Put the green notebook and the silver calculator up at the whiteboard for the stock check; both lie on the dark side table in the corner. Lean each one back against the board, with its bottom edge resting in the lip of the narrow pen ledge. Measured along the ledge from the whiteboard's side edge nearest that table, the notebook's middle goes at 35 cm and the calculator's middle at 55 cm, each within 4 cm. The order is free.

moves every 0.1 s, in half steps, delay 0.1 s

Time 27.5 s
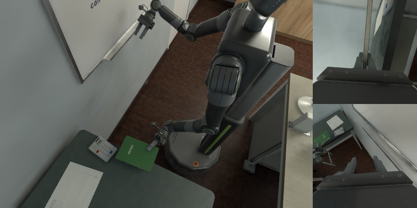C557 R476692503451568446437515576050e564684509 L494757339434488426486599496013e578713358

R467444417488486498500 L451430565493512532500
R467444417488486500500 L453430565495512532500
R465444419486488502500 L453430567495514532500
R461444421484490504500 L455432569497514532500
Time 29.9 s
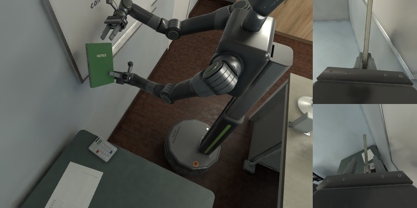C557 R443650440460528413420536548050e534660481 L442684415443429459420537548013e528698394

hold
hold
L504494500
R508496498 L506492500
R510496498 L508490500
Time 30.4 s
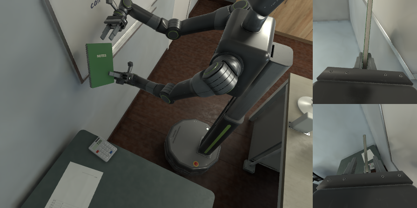C557 R443650440460528413420536548050e534660481 L442684415443429459420537548013e528698394

hold
hold
hold
R500500492500500500486
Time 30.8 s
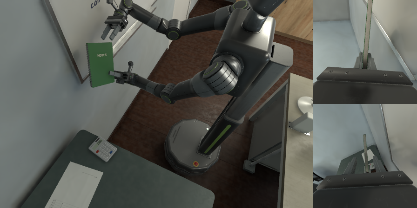C557 R444649440460528413420536548050e534661481 L443683415443429459420537548013e529699394

R494504482
R491508472
R487510464
R485512462
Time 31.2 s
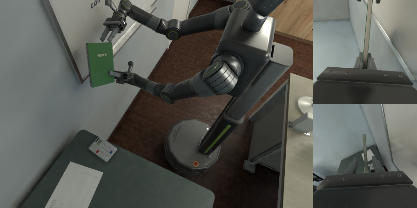C557 R441651436460528412420536548036e533659477 L443683415443429459420537548013e529699394

R485512464
R489508470
R494504480
R500502490
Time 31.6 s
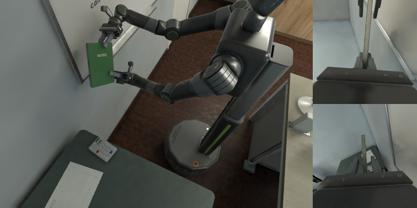C557 R437654428460528413420536548036e531656473 L443683415443429459420537548013e529699394

hold
hold
R506498500500500500464
R506498500
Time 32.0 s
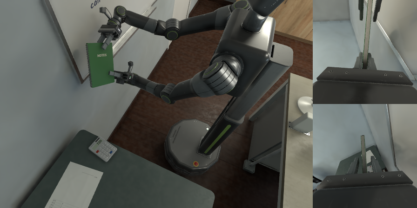C557 R436654428460528413420536548036e531655473 L443683415443429459420537548013e529699394

hold
hold
hold
hold
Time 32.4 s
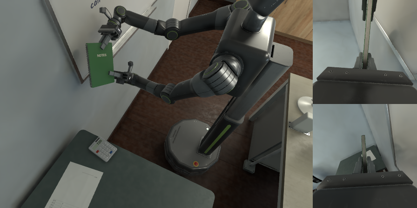C557 R436654428460528412420537548013e531655473 L443683415443429459420537547013e529699394

L506496498500500502523
hold
hold
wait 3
R506490498 L506498500
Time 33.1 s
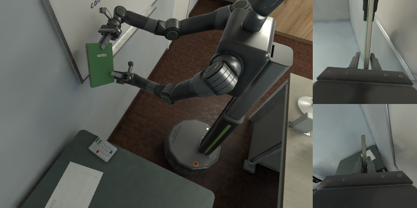C557 R436655428460529413420536548013e531655473 L443683415443429459420537547036e529699394

R494476496498500504500 L512508506
R484462500502502510500 L522520512500500500540
R488460526510504518500 L532532521500500500540
R499468556516504526500 L534542523502500496540
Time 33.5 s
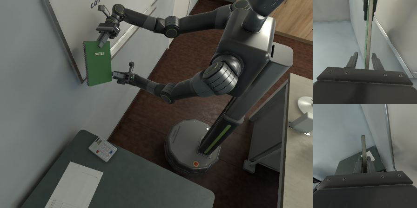C557 R433649428458528414419531550013e529650474 L445687417443429459420536547057e530698396

R513482580519504528500 L516546510504500486540
R524496594525502530500 L492548488508498474531
R534510593530500525500 L475542470511498466500
R536514591532498519500 L467538457511498466500
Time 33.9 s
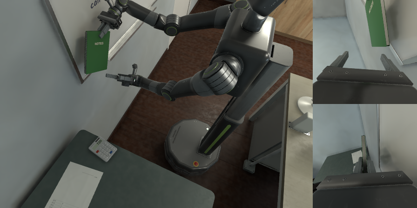C557 R435648446450534421417505555013e533656483 L446697418434439456425545549110e532699397

R540518589532498515500 L467540447511498466500
R542520591534498511500 L467544443511498464500
R544524593536498507500 L469546441513500466500
R544524595536496505500 L471546439513500466500
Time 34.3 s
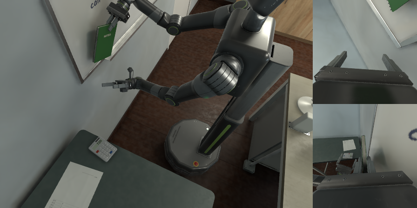C557 R443652466446549431417482552013e538660494 L438707406422462451438559552110e536704390

R546526595534494501500 L475548438513502466500
R546528591534494497500 L477550436515504466500
R537532571526496496500 L479550436517504468500
R523530544516498498500 L483546440515504470500
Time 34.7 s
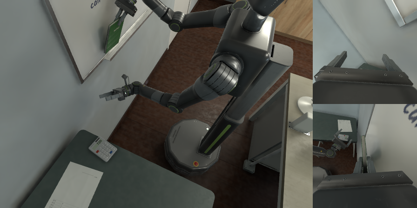C557 R453659487449566445415470543013e542661503 L432718393414488450456567560110e539708380

R514518520508498498500 L491528462508504482500
R506504504
hold
L504498500
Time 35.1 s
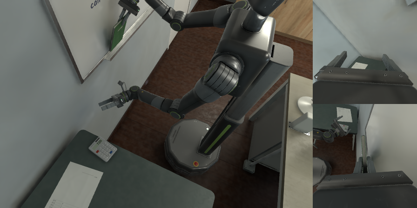C557 R454662491451570448414469540013e543662504 L429724386413500451464568564110e540709376

hold
hold
R504496496
R502496496 L502498498
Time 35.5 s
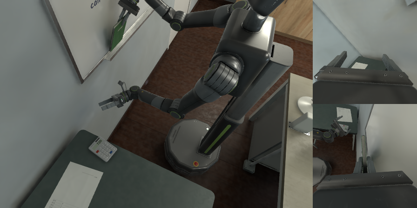C557 R454662491451569448414469541013e543662504 L430724386413500451464568564110e540709376

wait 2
R504496498
hold
R504504496 L498510484504502492500
R504520494500502498500 L493534458510506478500
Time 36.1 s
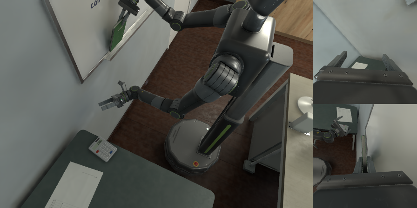C557 R454663491451569448414469541013e543662503 L429724386413501451465568564110e540709375

R506526494498502496500 L491548440517510470500
R506522494 L491550438519512470500
R506516496 L495548440517514470500
R506514496500500500500 L499548444515516468500
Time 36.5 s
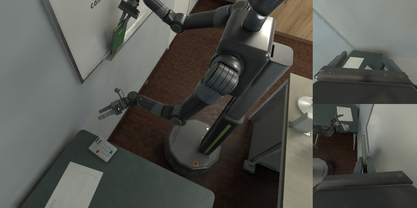C557 R455668490452570448414472541013e544665502 L427734374412525460484565574110e541711361

R506510498500500500533 L503546448517514468500
R504502500500500500500 L505544450517514468500
L509542450515514468500
R504500500 L511542452513514466500
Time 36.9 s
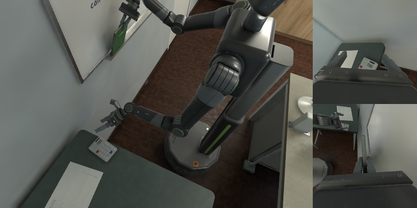C557 R455670490452570447414472542013e545666502 L427745362417549474508557581110e540709345

L515540454515514466500
L519536456515514466500
L523532458513512466500
L525528460513512466500
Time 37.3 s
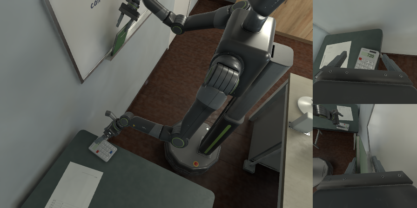C557 R455670489452570448413472542046e544666502 L430753352430570488530544584110e537705331

R500496502502500504500 L527524460515512466500
R496492504506500514500 L529518461515512466500
R494490506512500522500 L531512463515510466500
R490488508515500528500 L531508465517510466500
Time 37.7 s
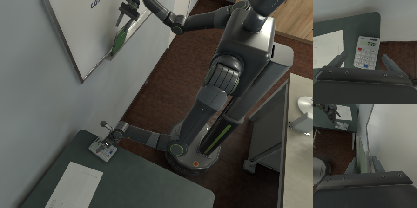C557 R454669490447569450416465540046e546668501 L436759343450586501546526585110e532698320

R488488510517502530500 L529506467517510468500
R488488508517502530500 L527506466519510468500
R488490508517502528500 L518504476516508476500
R488490508517504528500 L508498490
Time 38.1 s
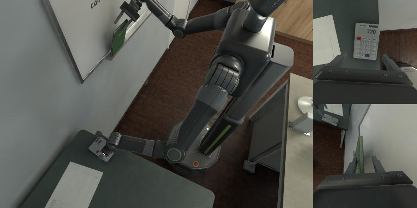C557 R451667491432561459426442535046e548674499 L441761335472595516556503583110e527691314

R488490510517504530500
R490492510517504530500
R490494508517504530500
R488496506517504530500
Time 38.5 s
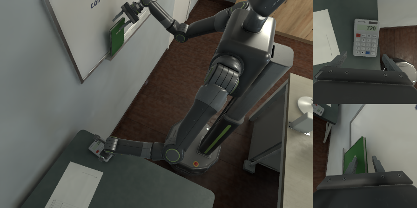C557 R447666493419550469443423528046e552680496 L442761335474595518557500582110e527691313

R488496508517504530500 L502500500500500498500
R488496508517504530500
R488498508517506530500
R490498508515506530500
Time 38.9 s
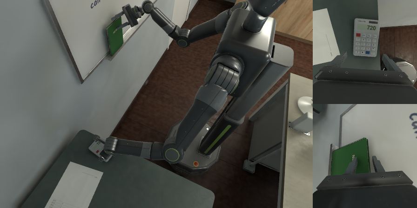C557 R444665495408533477463409517046e556686492 L442761335475595518557499582110e526691314

R492498506513504528500
R494500504510502522500
R498498504506502514500
hold
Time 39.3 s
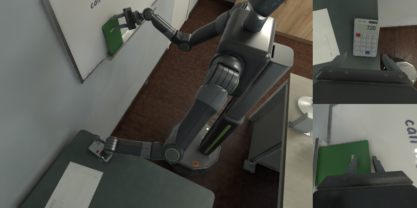C557 R441665496403518482480402509046e558689489 L442761335475595518557499582110e526691314

hold
R502498500500500500500
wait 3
R504498502
R504498504 L502496502
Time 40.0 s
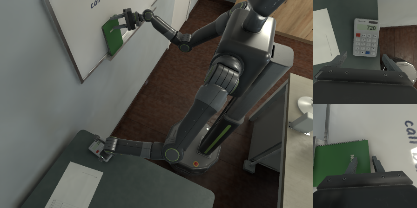C557 R441665496403517483482402509046e558689489 L442761335475595518557499582110e526691314

hold
hold
hold
R520500494 L502504504
R534502489 L500514506
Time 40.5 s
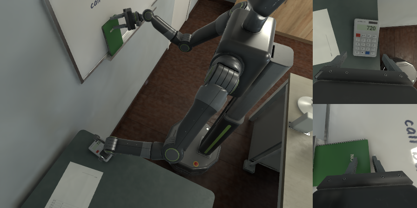C557 R441665496403517483482402509046e559690489 L441761335475595518557499582110e526691314

R538502485 L496522506
R536502483 L494528508500500502500
R536502483 L494534510
R534502487 L494534508
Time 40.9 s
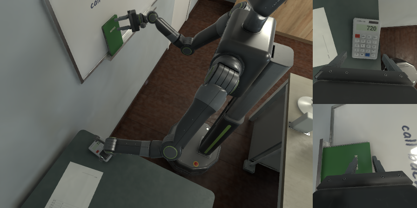C557 R449666492403517483481402509046e564695485 L440767336475595518557499582110e523693320

R522500492 L494532508
L496530508
L496526506
L498518506498498502500
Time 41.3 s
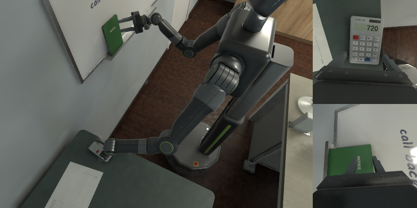C557 R453666491403517483481402509046e566697483 L438775338475595518557499582110e520694326

hold
R506498500
L502496500
L502498500500500500460
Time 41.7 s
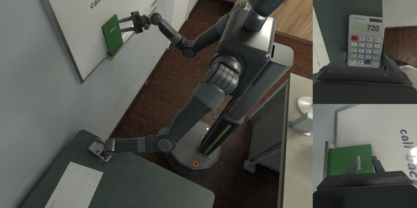C557 R453666491403517483481402509046e566697483 L438777338474595517556501583110e519694327

L502498502500500500460
L502498502500500500460
hold
L504496500500500500460
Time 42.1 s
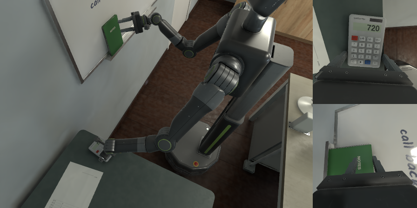C557 R453667491403517483481402509046e566697483 L438777338474595517556500583101e519694327

L504496500500500500490
R504500500500500500540 L504494500500500500490
R508512490504496496540 L502484500500500500490
R516520476508490492540 L502470502
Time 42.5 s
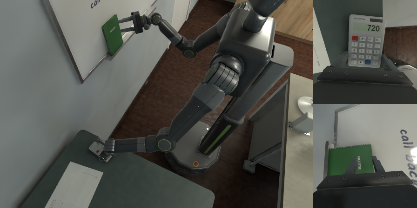C557 R453667490403517483481402508046e566697483 L438777338475595517556500583100e520694326

R543504455512484494540 L504452508500502502500
R565486437518478498540 L508444522502508504500
R563502437518474492540 L515462556502518508500
R543534449514476484539 L520486592502528512500
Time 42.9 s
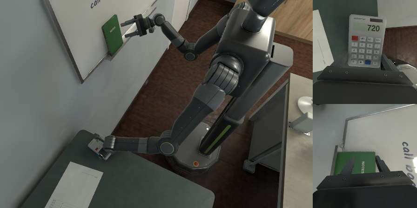C557 R462668479407524472477403495078e569700477 L438767342473595519560501580100e524695322

R511572468508482476500 L522498612504534516500
R486598484505488468500 L522500614504534516500
R478606492501492464500 L522500610504532518500
R482604494499494466500 L522494608506530520500
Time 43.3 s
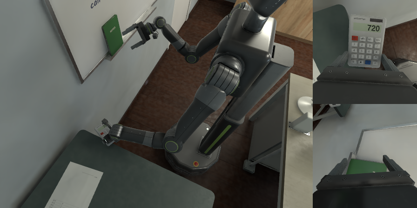C557 R463685473418543463459410486110e567700475 L443767365469591527577508563100e530702332

R488604494499496466500 L526490608506530520500
R494604492499496466500 L526486608504528522500
R500606492499496464500 L526482608504526524500
R508608490501496464500 L526480610506524524500
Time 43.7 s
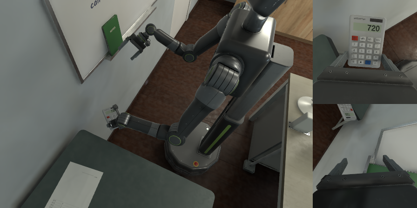C557 R459709471433562460438423485110e563697475 L448765389462584538587520545100e538708343

R516602486501496464500 L524478608506524524500
R524596484499494466500 L524476606504522526500
R528572486498492474500 L524478606504518526500
R526548488500494482500 L524480608504516524500
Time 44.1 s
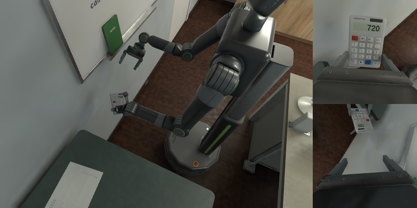C557 R463731468453577457420442482110e560694475 L453761413454575547589535530100e545712357

R516522492500496490500 L524482608502514522500
L524482602502512520500
L521478582502510518500
L517476554502508514500
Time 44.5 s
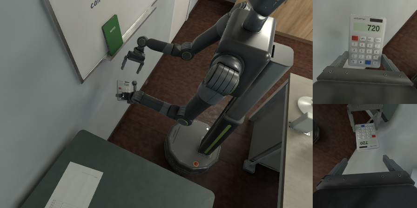C557 R465736467460580456417447480110e559694474 L457758436448567553584549522100e551712373

L510482526502504508500
hold
hold
hold
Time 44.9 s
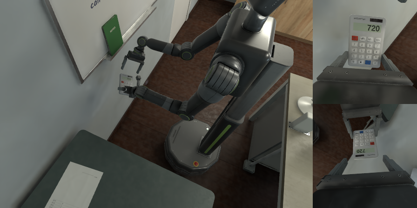C557 R465736467460580456417447480110e559694474 L459755441446564555582553520100e552712375

hold
hold
hold
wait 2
R496514492
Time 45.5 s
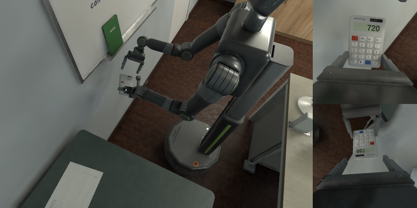C557 R465736467460580456417447480110e559694474 L459755441446564555582553520100e552712375

R488528482
R482534478
R484534480
R484532482 L502498500
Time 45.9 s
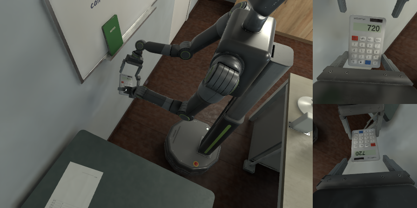C557 R461743463460580456417447480110e555691473 L459755441446564555582553520100e552712375

R486528482
R492516488
hold
hold
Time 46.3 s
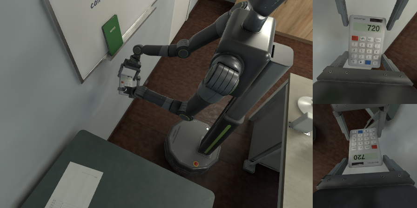C557 R459747460460580456417447480110e552688473 L459755441446564555582553520100e552712375

R506496500500500500460
R504498500500500500460
R504498500500500500460
R504496500500500500460
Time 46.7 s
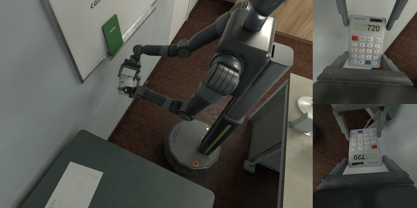C557 R459747460460580456417447480100e552688473 L459755441446564555582553520100e552712375

R504498498500500500490
R504498498500500500490
R504496500500500500490 L502498500500500500511
hold
hold
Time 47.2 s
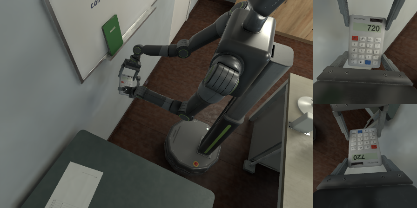C557 R459747460460580456417447480099e552688473 L459755441446564555583553520103e552712375

hold
L504498498
L510490492
R504494502500498500500 L518480484
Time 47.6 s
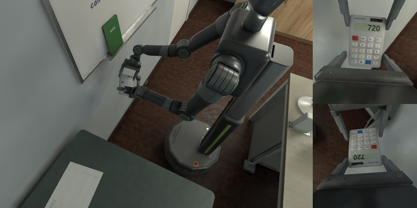C557 R459747461460580456417448480099e552688473 L459755440446564555583553520110e553712374

R502484516506496504500 L526470474
R499470534510492508500 L535462467502500500500
R503450552516486512500 L543454461506496498500
R511430564520480512500 L547450457510492494500
